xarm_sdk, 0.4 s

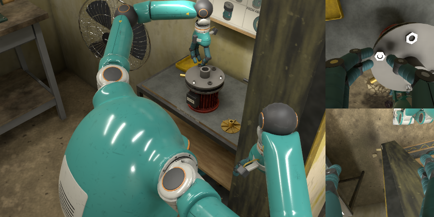R 182 -344 301, 0 0 -100, 0 100 0, 126, tips 0 -75 146, 12 74 147, -12 74 147. L 499 321 190, -1 0 -100, 4 -100 0, 21, tips 0 20 146, 12 -18 147, -12 -18 147. Base. Camera -272 -660 1024, 38 64 -66, 85 -53 -3
right.set_servo_cartesian([181.9, -344.2, 300.9, 180.0, 0.1, -180.0])
right.set_gripper_position(850)
right.move_thumb(0.0, -74.9, 145.6)
right.move_index(11.5, 73.6, 146.7)
right.move_middle(-11.5, 73.6, 146.7)
left.set_servo_cartesian([499.1, 320.6, 189.9, -179.8, 0.6, 2.3])
left.set_gripper_position(140)
left.move_thumb(0.0, 19.6, 145.6)
left.move_index(11.5, -18.5, 146.6)
left.move_middle(-11.5, -18.0, 147.1)
base.move(0.0, 0.0, 0.0)

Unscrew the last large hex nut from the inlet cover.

right.set_servo_cartesian([181.9, -344.1, 301.0, 180.0, 0.1, -180.0])
left.set_servo_cartesian([496.0, 319.4, 186.6, -180.4, 0.5, -51.7])
left.set_gripper_position(138)
left.move_thumb(0.0, 19.4, 145.2)
left.move_index(11.5, -18.1, 147.3)
left.move_middle(-11.5, -17.4, 147.0)
base.move(-0.2, -0.1, 0.0)
